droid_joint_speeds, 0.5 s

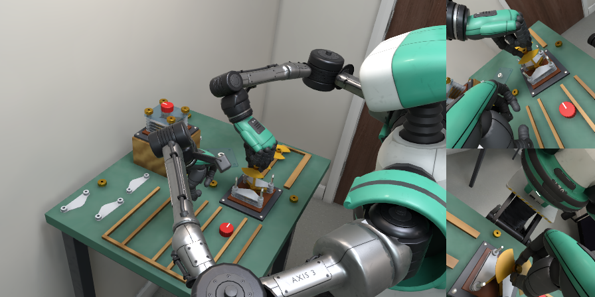R joints 107 22 -87 91 129 -104 -104, 399 -16 106, 1 2 -100, -100 3 -1, 3, tips 15 34 124, 16 59 125, 7 45 62, -10 43 56, -22 42 51. L joints 98 62 -77 110 115 -71 -43, 465 140 102, -1 0 -100, -3 100 0, 13, tips 18 -27 106, 17 -67 108, 7 -43 74, -10 -40 66, -22 -39 59. Torso joints 166. Base. Camera 127 748 709, 36 -74 -57, -87 -48 8

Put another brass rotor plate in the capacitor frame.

[-0.02, -0.04, -0.02, -0.05, -0.01, -0.03, -0.02, 1.00, 0.000, 0.000, 0.000, 0.000, 0.000, 0.000, 0.000, 0.000, 0.000, 0.000, 0.000, 0.000, 0.000, 0.000, 0.000, 0.00, 0.00, 0.00, 0.00, 0.00, 0.00, 0.00, 0.86, 0.000, 0.000, 0.000, 0.000, 0.000, 0.000, 0.000, 0.000, 0.000, 0.000, 0.000, 0.000, 0.000, 0.000, 0.000, 0.000, 0.000, 0.000, 0.000]
